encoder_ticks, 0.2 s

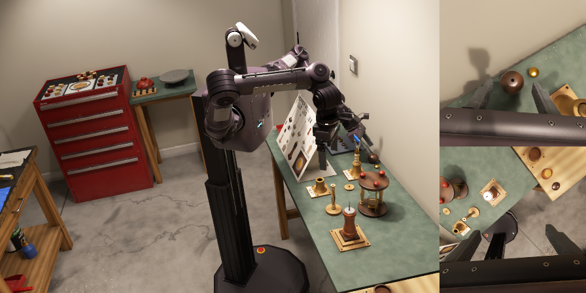R joints 154 31 -139 99 -76 49 141, 474 -227 453, 0 0 -100, 0 -100 0, 110. L joints 72 89 -115 107 -12 -17 -86, 459 439 78, 59 0 -81, 0 -100 1, 66. Torso joints 829. Base. Camera 831 -1342 1222, -49 71 -51, 86 48 -16
3795,2396,470,3173,1179,2606,3649,110,2872,3066,740,3261,1914,1860,1069,66,829,0,0,2048

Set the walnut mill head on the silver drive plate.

3794,2394,470,3171,1179,2607,3649,110,2849,3012,731,3208,1946,1866,1082,66,829,0,0,2048
